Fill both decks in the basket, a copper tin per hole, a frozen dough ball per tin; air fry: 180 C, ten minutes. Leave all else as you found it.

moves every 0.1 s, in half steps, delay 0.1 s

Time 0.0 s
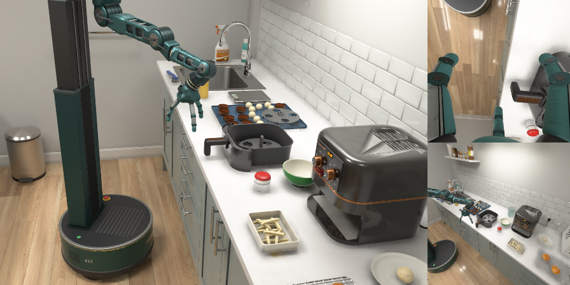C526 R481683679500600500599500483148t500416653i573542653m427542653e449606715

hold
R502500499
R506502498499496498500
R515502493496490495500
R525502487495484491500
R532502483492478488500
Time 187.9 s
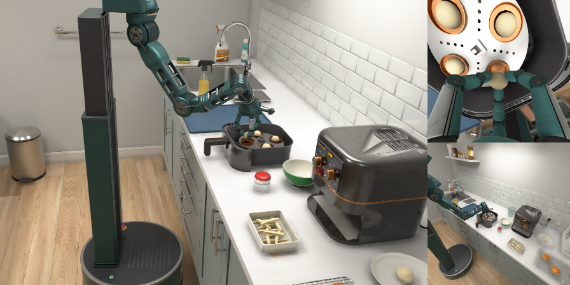C526 R545692671500600500420500439026t500478651i518511651m482510651e478667684

R502522499i491493495m509494495
R500524500i491493495m509493495
R500518500i491493495m509493495
Ri491493495m509493495
R500500500t500508497i491493495m509493495
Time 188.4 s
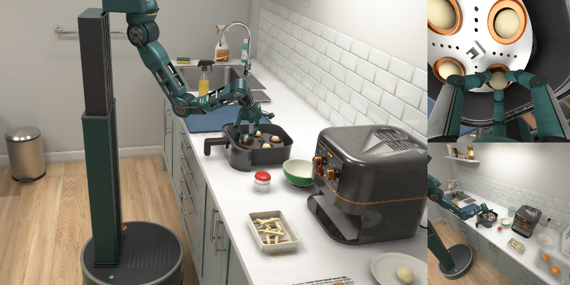C526 R545697671500600500420500440025t500478651i518510651m482510651e477668684

Ri491493496m509493496
Ri491493496m509493496
Rt500504499i496496498m504497498
Rt500499500i500500499m500500499
Ri501500500m499500500
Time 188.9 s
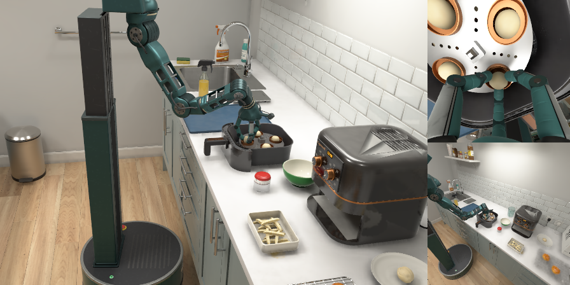C526 R545697671500600500420500440026t500478651i518511651m482510651e477668684

Rt500498500i501501500m499501500
Rt500498500i502501500m498501500
Rt500497500i503501500m498501500
Rt500489501i510506501m490506501
Rt500480501i517510501m484509501
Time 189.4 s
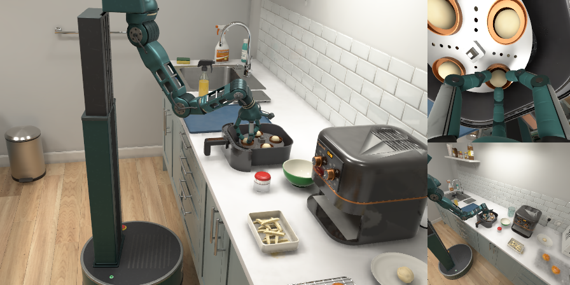C526 R545697671500600500420500440032t500475650i521512651m479512651e477668684

Rt500473501i523513501m478513501
Rt500485500m479512500
Rt500497500i506503500m492505500
Rt500504500i498499500m501500500
Rt500504501m505497501
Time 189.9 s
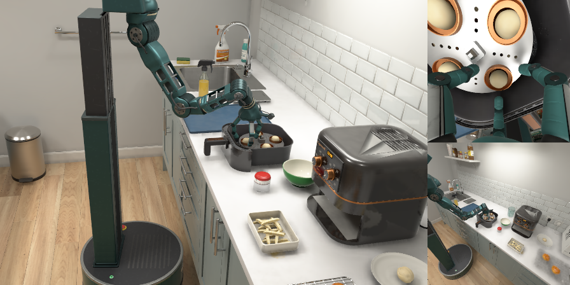C526 R545697671500600500420500439078t500454652i541524652m458524652e477668684

hold
hold
hold
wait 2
R501484502
R499456503
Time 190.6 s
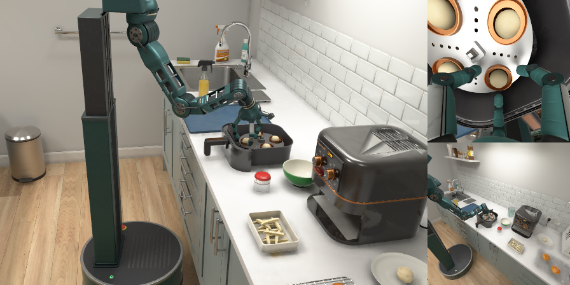C526 R545697671500600500420500440070t500457653i538522652m463522653e477668684

R486440520
R464446550501500496500
R444462578502498493500
R428476594501498491500
R422488600501496491500
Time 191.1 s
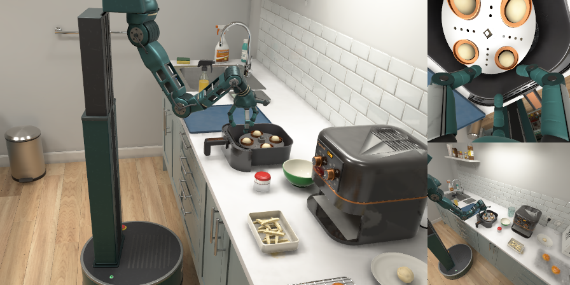C526 R537684682505600501421504439070t500457653i538522652m463522653e473672690

R420496601503496491500
R421502598504494494500
R421510598504492501500
R424520600503488508500
R426530599503486514500
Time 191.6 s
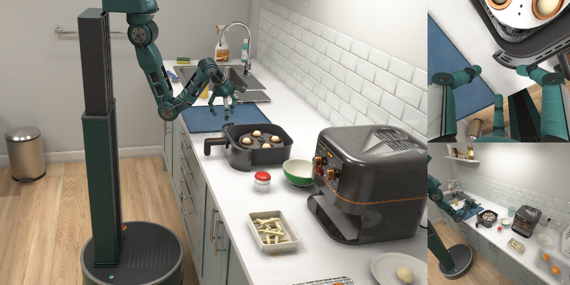C526 R516684709510599503425509435070t500457653i538522652m463522653e455681703

R427536596503484516500
R426538593501480516500
R422538589501478516500
R417538587501476515500
R413538580499472511500
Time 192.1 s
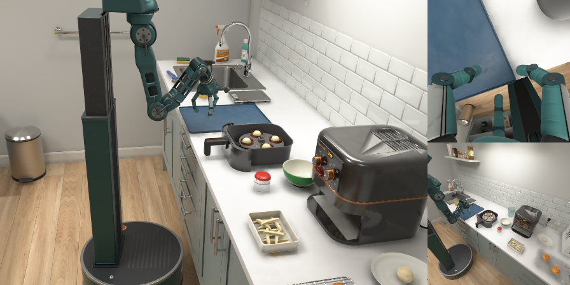C526 R496694734495600503436500423070t500457653i538522652m463522653e441684708

R407538574498470507500
R400536565499468504500
R392534555501464502500
R400540542500466500500
R421552529500472500500
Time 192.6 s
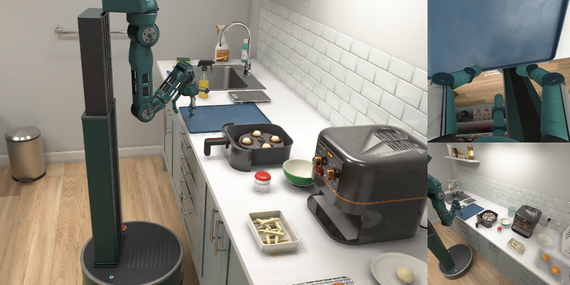C526 R469704752491600499462495408070t500457653i538522652m463522653e426684700

R458552518502482499500
R498538511
R522520509
R530506509
R535500509
